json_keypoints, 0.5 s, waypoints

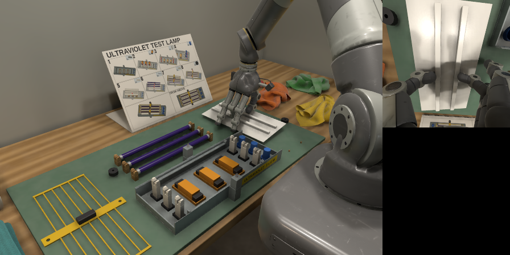R 535 -355 47, 0 0 -100, 1 100 0, 46, tips 0 -34 158, 30 95 176, 0 35 165, -30 107 171. Base. Camera -7 495 565, 59 -63 -50, -72 -69 1
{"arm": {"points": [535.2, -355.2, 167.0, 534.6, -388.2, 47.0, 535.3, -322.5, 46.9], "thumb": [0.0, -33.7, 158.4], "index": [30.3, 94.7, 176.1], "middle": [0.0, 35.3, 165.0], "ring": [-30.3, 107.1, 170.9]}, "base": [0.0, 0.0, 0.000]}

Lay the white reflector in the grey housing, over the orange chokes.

{"arm": {"points": [532.7, -350.4, 233.4, 531.6, -376.0, 113.4, 533.6, -325.1, 113.3], "thumb": [0.0, -15.6, 149.1], "index": [30.3, 94.3, 176.3], "middle": [0.0, 4.6, 151.1], "ring": [-30.3, 107.6, 170.6]}, "base": [0.2, 0.0, 0.000]}
